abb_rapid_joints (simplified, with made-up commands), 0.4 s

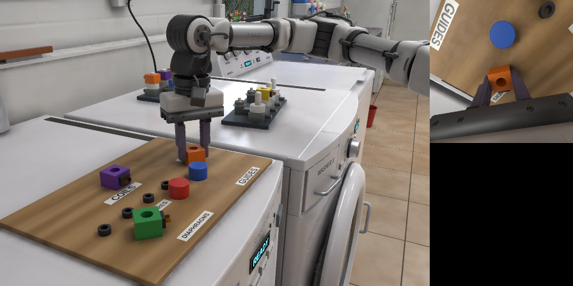R joints 40 96 -84 108 -83 94 -72, 697 119 29, 0 0 -100, 62 78 -1, 35. Torso joints 690. Base. Camera 342 712 317, 43 -83 -36, -89 -46 0
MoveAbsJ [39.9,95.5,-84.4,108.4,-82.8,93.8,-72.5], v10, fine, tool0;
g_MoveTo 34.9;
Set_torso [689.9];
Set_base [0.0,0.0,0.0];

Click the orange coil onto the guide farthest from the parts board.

MoveAbsJ [41.7,100.0,-79.8,106.9,-77.1,96.9,-60.0], v150, fine, tool0;
g_MoveTo 22.9;
Set_base [-0.1,0.0,0.0];
